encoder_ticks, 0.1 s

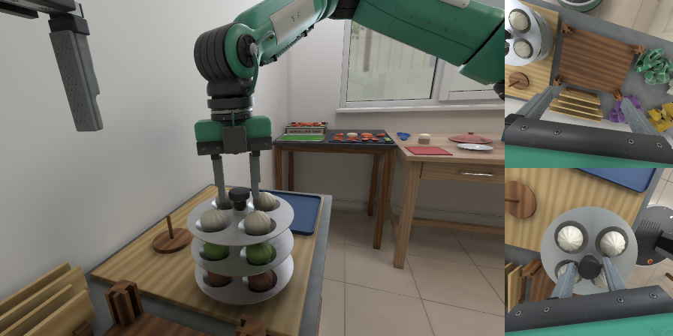R joints 122 14 -126 96 -58 64 132, 576 -37 1006, -1 0 -100, -93 -37 1, 44. L joints 113 36 -97 85 -72 99 -131, 639 206 1151, 0 0 -100, 0 100 0, 110. Torso joints 613. Base. Camera 449 302 1164, 27 -91 -31, -96 -27 -5
3434,2212,618,3136,1385,2776,3552,44,3333,2456,949,3012,1226,3169,560,110,613,0,0,2048

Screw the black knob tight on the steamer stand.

3408,2227,658,3136,1350,2810,3258,49,3335,2456,949,3012,1227,3171,560,110,611,0,0,2048
